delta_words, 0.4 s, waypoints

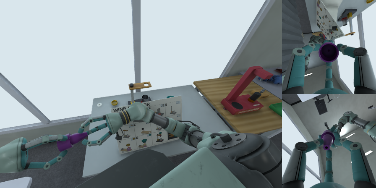R -217 407 195, -87 0 -49, 30 -79 -53, 32, tips 0 -26 147, 22 12 146, -19 11 146. L -285 402 162, 76 42 49, -63 31 71, 47, tips 0 31 146, 28 -16 146, -27 -16 146. Base. Head -29 44. Camera 688, 0 69 72, 100 0 0

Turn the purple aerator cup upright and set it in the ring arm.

R right 11 up 11 away 5 tipaway 1 tipright 1 open 27t500488499i512507500m486508500 L left 60 up 8 near 19 tipaway 1 cw 1 tipleft 18 close 15t500485495i481511493m519512492 B500500500 E501500
